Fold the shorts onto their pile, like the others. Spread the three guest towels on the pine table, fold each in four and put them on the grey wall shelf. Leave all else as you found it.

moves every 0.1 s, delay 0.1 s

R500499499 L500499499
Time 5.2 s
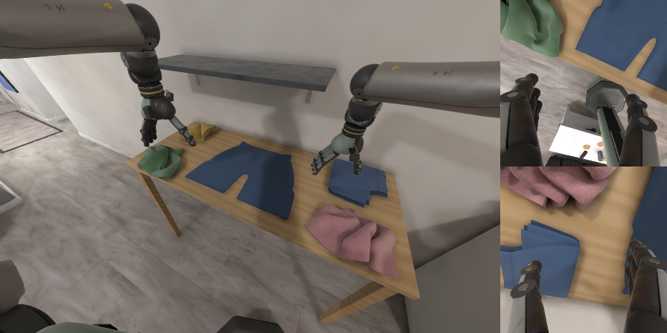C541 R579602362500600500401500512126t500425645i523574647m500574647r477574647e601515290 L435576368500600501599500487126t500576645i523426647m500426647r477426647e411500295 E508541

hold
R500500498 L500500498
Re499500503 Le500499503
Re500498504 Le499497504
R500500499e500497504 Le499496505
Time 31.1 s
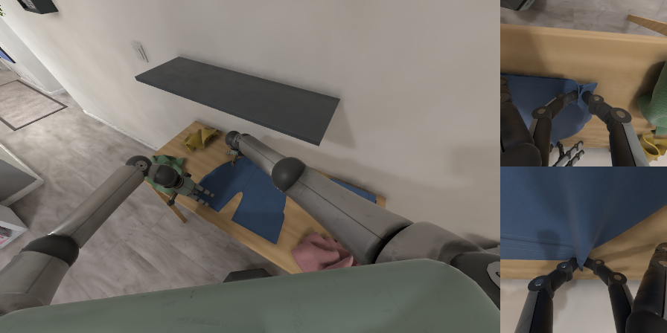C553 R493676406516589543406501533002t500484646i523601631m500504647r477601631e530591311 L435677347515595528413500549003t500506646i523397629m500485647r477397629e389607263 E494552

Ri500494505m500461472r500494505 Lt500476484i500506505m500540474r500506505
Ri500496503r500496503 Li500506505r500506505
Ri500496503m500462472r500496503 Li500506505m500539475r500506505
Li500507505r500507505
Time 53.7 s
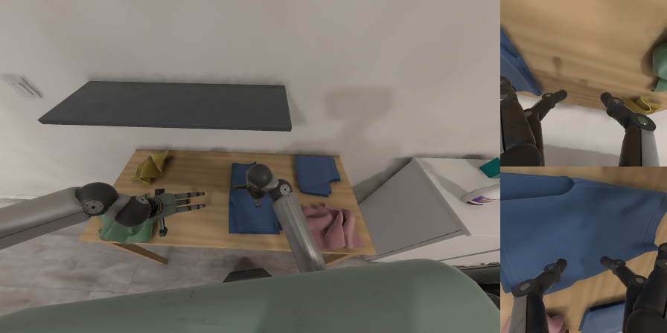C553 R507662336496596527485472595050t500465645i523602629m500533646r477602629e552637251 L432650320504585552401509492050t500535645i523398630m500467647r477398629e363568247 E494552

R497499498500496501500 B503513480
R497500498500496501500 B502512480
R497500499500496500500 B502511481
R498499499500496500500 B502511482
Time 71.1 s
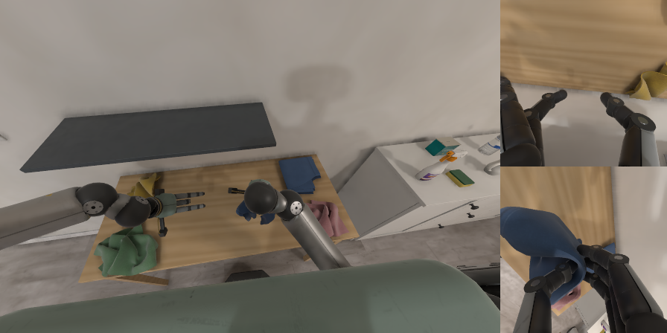C553 R510638325503585553504447585005t500483644i523500644m500506648r477499645e570637253 L432650320504585552401509492050t500535645i523398630m500467647r477398629e363568248 E494552

hold
hold
hold
hold
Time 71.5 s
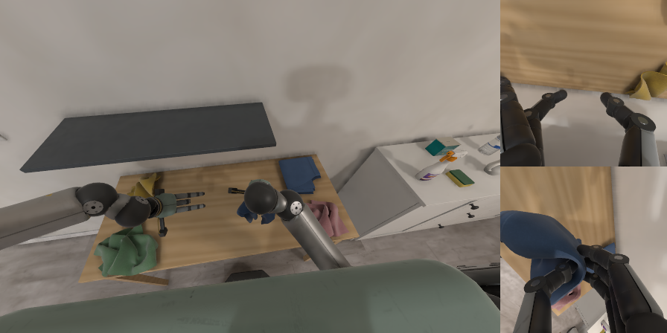C553 R510638325503585553504447585005t500483644i523500644m500506648r477499645e570637253 L432650320504585552401509492050t500535645i523398630m500467647r477398629e363568248 E494552

hold
hold
hold
hold
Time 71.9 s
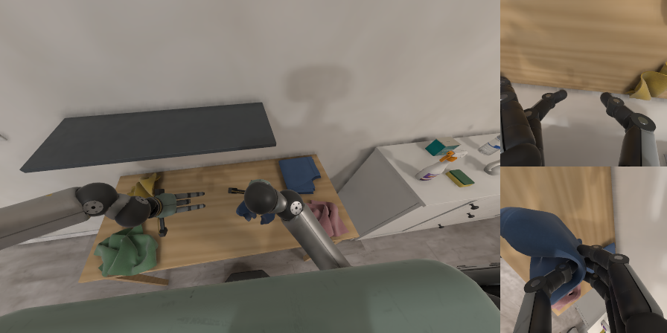C553 R510638325503585553504447585005t500483644i523500644m500506648r477499645e570637253 L432651320504585552401509492050t500535645i523398630m500467647r477398629e363568248 E494552

hold
hold
hold
hold
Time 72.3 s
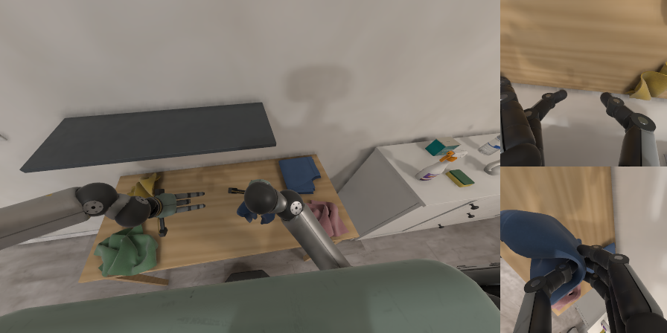C553 R510638325503585553504447585005t500483644i523500644m500506648r477499645e570637253 L432651320504585552401509492050t500535645i523398630m500467647r477398629e363568248 E494552

hold
hold
hold
hold
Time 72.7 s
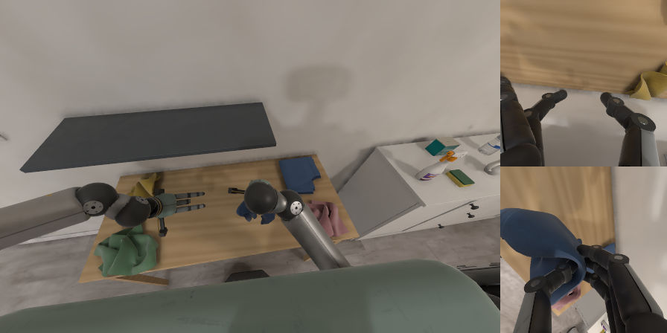C553 R510638325503585553504447585005t500483644i523500644m500506648r477499645e570637253 L432651320504585552401509492050t500535645i523398630m500467647r477398629e363568248 E494552

hold
hold
hold
hold
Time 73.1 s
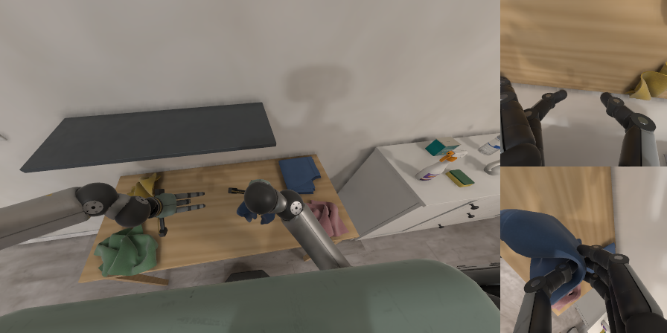C553 R510638325503585553504447585005t500483644i523500644m500506648r477499645e570637253 L432651320504585552401509492050t500535645i523398630m500467647r477398629e363568248 E494552

hold
hold
hold
hold
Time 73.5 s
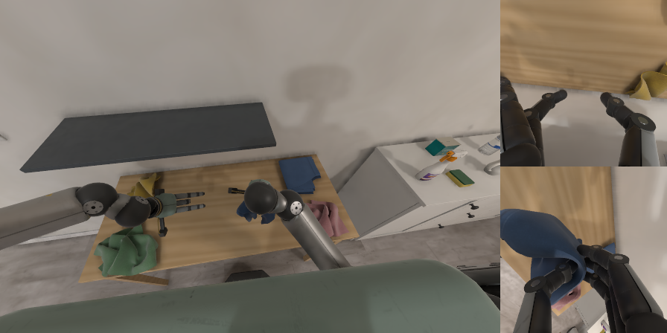C553 R510638325503585553504447585005t500483644i523500644m500506648r477499645e570637253 L432651320504585552401509492050t500535645i523398630m500467647r477398629e363568248 E494552

hold
hold
hold
hold
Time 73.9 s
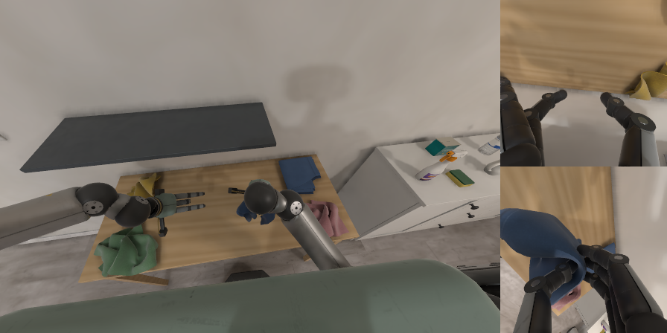C553 R510638325503585553504447585005t500483644i523500644m500506648r477499645e570637253 L432651320504585552401509492050t500535645i523398630m500467647r477398629e363568248 E494552

hold
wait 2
R505498500500502501500e497501496
R510497501500503502500
R516496502500505502500
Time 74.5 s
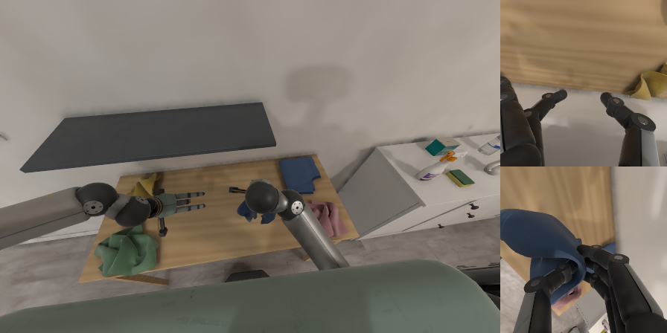C553 R512638325503585553506447585005t500484644i523500644m500506648r477499645e570637253 L432651320504585552401509492050t500535645i523398630m500467647r477398629e363568248 E494552

R521496504501507502500
R525495506501508503500
R528495507501510503500
R528495508501510503500
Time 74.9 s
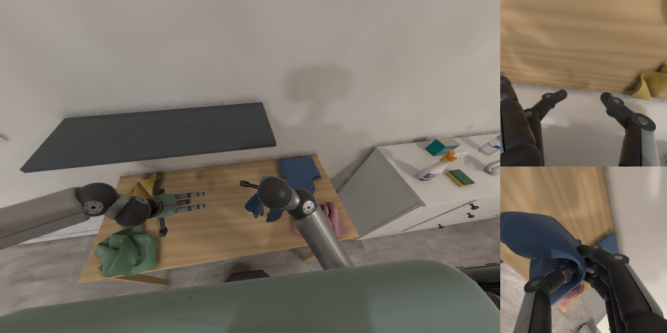C553 R519636327505585553515447583005t500484644i523500644m500507648r477498645e572637250 L432651320504585552401509492050t500535645i523398630m500467647r477398629e363568248 E494552

R527494509501510504500
R527495510501510504500
R527495510501510503500
R527495510501510503500
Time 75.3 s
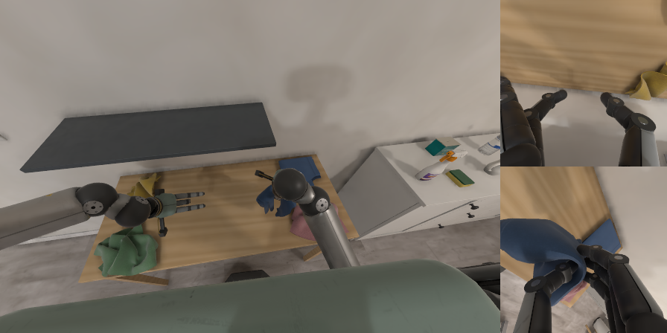C553 R533634332509585553532448579005t500484644i523500644m500507648r477498645e575637248 L432651320504585552401509492050t500535645i523398630m500467647r477398629e363568248 E494552

R527496511501510503500e498501499
R526497511501510503500e498501500
R526498511501510503500
R525498512501510504500
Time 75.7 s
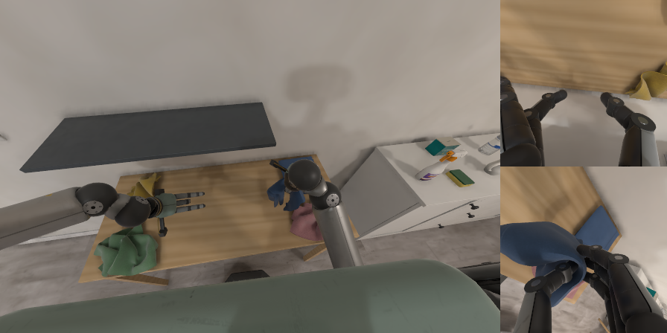C553 R544633338512585552546449572005t500484643i523499644m500507648r477498645e574637247 L432650320504585552401509492050t500535645i523398630m500467647r477398629e363568248 E494552

R526498512500510504500
R525498513498511504500
R524498514497511504500
R523498516497511505500
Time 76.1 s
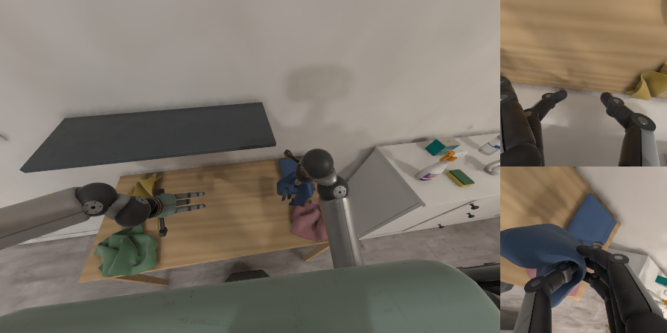C553 R553633343515586549559453566005t500484643i523499644m500507648r477498645e572637249 L431650320504585553401509492050t500535645i523398630m500467647r477398629e362568248 E494552

R523499517497511505500
R523499517496511505500
R523498518496511505500
R522498519497511505500
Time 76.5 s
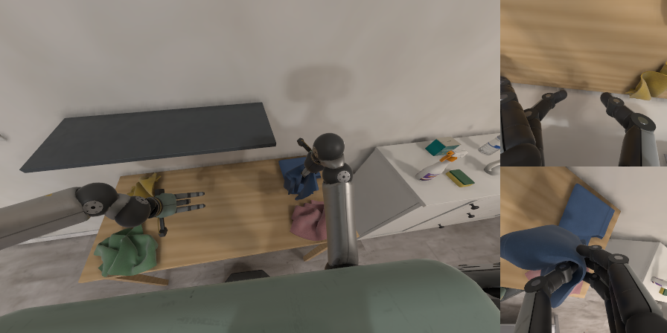C553 R563633351515590541572462558005t500484643i523499644m500507648r477498645e568636258 L432650320504585552401509492050t500535645i523398630m500467647r477398629e363568248 E494552

R522498519497511505500
R522498519496511504500
R522498520496511504500
R521499520497511505500
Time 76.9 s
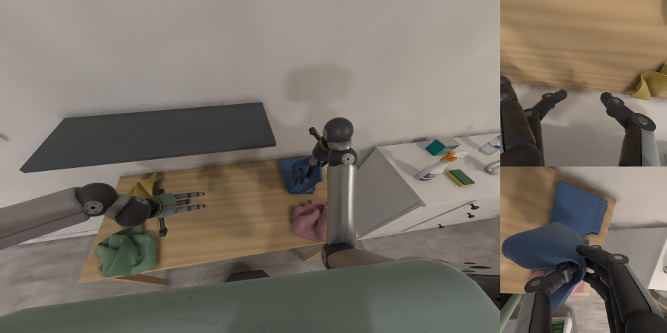C553 R574633361515594532584471545005t500484643i523499644m500507648r477498645e568633269 L432650320504585552401509492050t500535645i523398630m500467647r477398629e362568248 E494552

R521499520497511505500
R521498520496509505500
R521499520495508505500e518484526
R520501520495507504500e525483523
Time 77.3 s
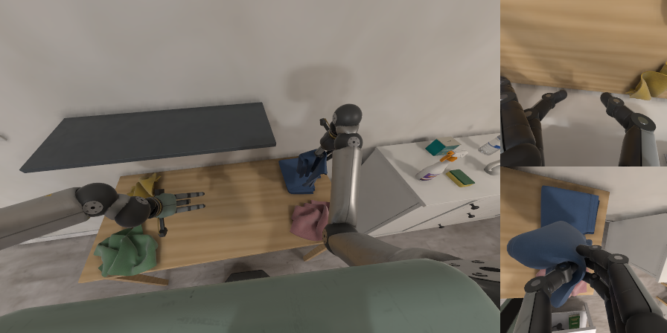C553 R582633370511597523592481534005t500484643i523499644m500507648r477497645e569628281 L431650320504585552401509492050t500535645i523398630m500467647r477398629e362568248 E494552

R521501521495506504500
R520500521494506504500
R519501521494506504500
R518502521494506504500 L500499499
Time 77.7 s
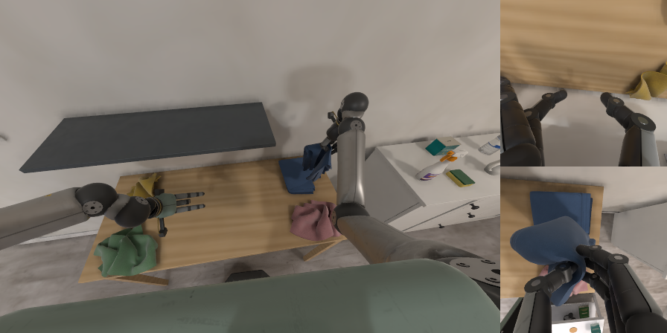C553 R591634380507599513596490526005t500484643i523499644m500506648r477497645e576620292 L431650320504585552401509492050t500535645i523398630m500467647r477398629e362568248 E494552

R518503521494506504500
R517502519495505504500
R514502516496504503500
R511501512497503502500
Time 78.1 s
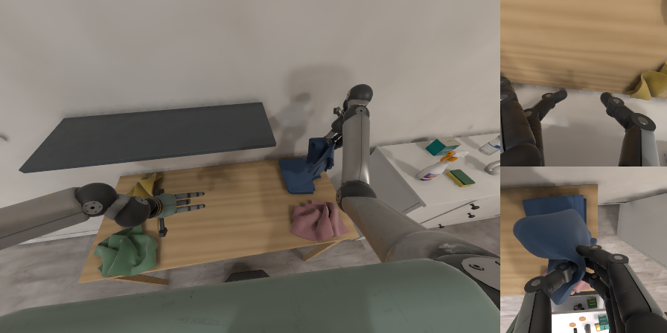C553 R598636389502600503598498519005t500484644i523499644m500506648r477497645e579609303 L431650320504585552401509492050t500535645i523398630m500467647r477398629e362568248 E494552

R507500507498502502500
R503499503500501501500
hold
hold
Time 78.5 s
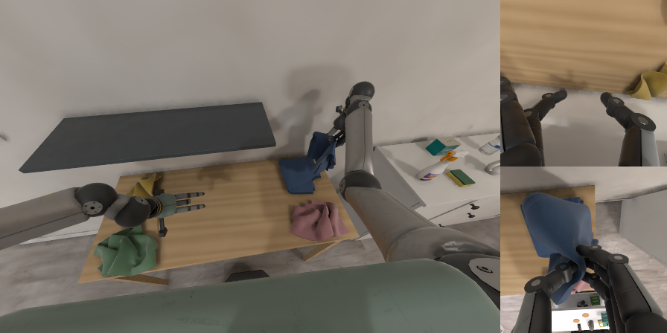C553 R600636392500600500599500516005t500484644i523499644m500506648r477497645e580603307 L431650320504585552401509492050t500535645i523398630m500467647r477398629e362568247 E494552

hold
hold
hold
hold
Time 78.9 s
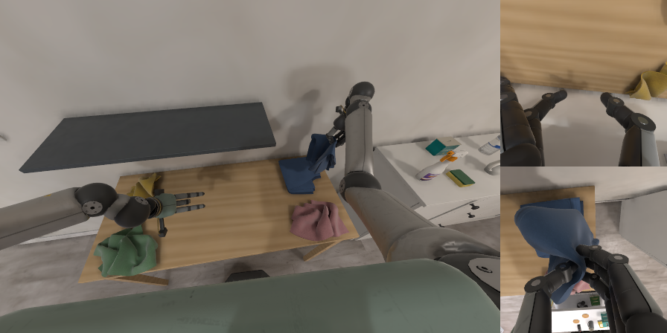C553 R600636392500600500599500516005t500484644i523499644m500506648r477497645e580603307 L431650320504585552401509492050t500535645i523398630m500467647r477398629e362568248 E494552

R499498498
hold
hold
hold
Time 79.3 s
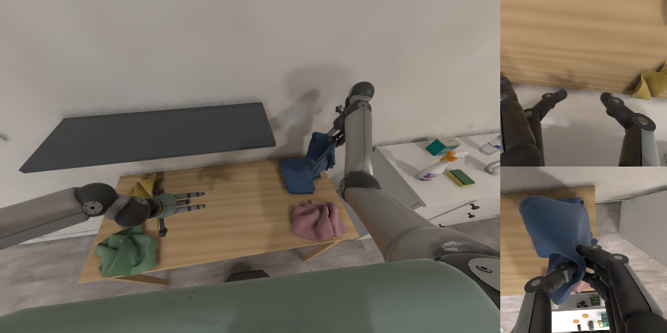C553 R600636392500600500599500516005t500484644i523499644m500506648r477497645e580603307 L431650320504585552401509492050t500535645i523398630m500467647r477398629e362568248 E494552

hold
hold
hold
hold
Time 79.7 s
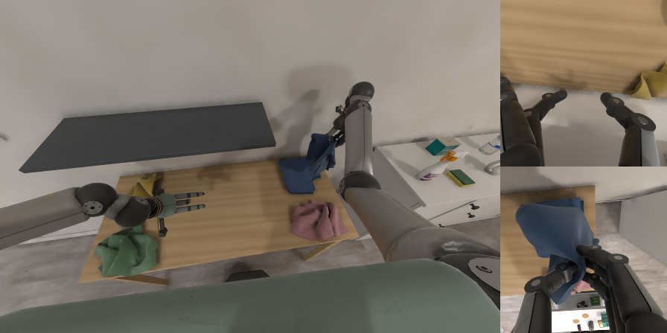C553 R600636392500600500599500516005t500484644i523499644m500506648r477497645e580603307 L431650320504585552401509492050t500535645i523398630m500467647r477398629e362568248 E494552

hold
hold
hold
hold
